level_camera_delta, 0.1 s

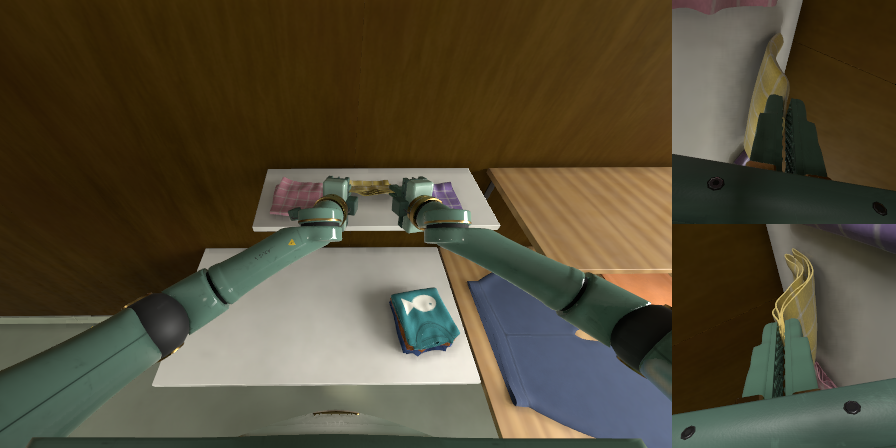R 144 433 501, -26 36 90, 0 93 -37, 4. L 25 436 505, 26 37 89, 1 -93 38, 5. Base. Head 0 48. Camera 1658, 0 74 67, 100 0 0

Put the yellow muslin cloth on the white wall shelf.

R500510491504500500496 L500510491504500500495 B500500500
